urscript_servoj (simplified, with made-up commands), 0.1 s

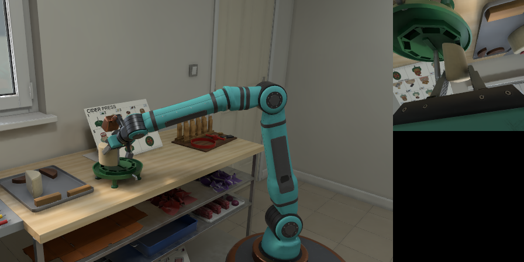R joints -58 8 99 -51 49 78, 588 587 159, 76 10 -64, -12 99 1, 44. Base. Camera -685 1274 671, 70 -66 -28, -67 -74 4
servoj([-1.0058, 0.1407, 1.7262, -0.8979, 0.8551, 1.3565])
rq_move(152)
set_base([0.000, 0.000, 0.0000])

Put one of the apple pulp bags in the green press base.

servoj([-0.9987, 0.1212, 1.7608, -0.9153, 0.8664, 1.3916])
rq_move(175)
set_base([0.000, 0.000, 0.0002])
